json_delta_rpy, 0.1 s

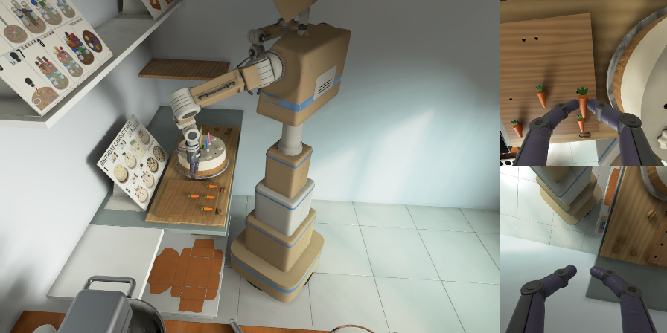R 358 -176 1111, 1 0 -100, 72 69 1, 19, tips 0 -18 146, 0 17 146. L 273 416 937, 1 -1 -100, 49 -87 1, 10, tips 0 13 146, 0 -13 147. Base. Camera -593 1195 1893, 45 -64 -62, -80 -59 3

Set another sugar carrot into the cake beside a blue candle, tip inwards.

{"left": {"position": {"x": 11.1, "y": -8.0, "z": 22.6}, "rotation": {"roll": -0.1, "pitch": 0.0, "yaw": -2.9}, "grip": 0.00, "thumb": {"thumb_x": 0.0, "thumb_y": 1.0, "thumb_z": 0.1}}}
